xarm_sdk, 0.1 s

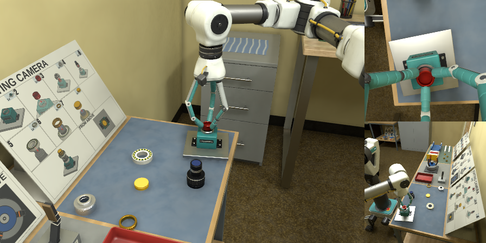R 449 -307 84, 0 0 -100, 83 -56 0, 22, tips 0 -17 199, 15 9 199, -15 10 199. Base. Camera 319 485 582, 21 -82 -52, -97 -25 0
arm.set_servo_cartesian([448.5, -307.3, 84.1, -179.7, -0.1, 56.1])
arm.set_gripper_position(109)
arm.move_thumb(0.0, -17.1, 198.6)
arm.move_index(15.1, 9.0, 199.4)
arm.move_middle(-15.4, 9.6, 199.3)
base.move(0.0, 0.0, 0.0)

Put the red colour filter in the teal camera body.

arm.set_servo_cartesian([448.1, -307.2, 78.3, -179.8, -0.2, 56.0])
arm.set_gripper_position(37)
arm.move_thumb(0.0, -6.0, 195.5)
arm.move_index(-3.2, -1.1, 192.5)
arm.move_middle(2.7, -0.3, 192.4)
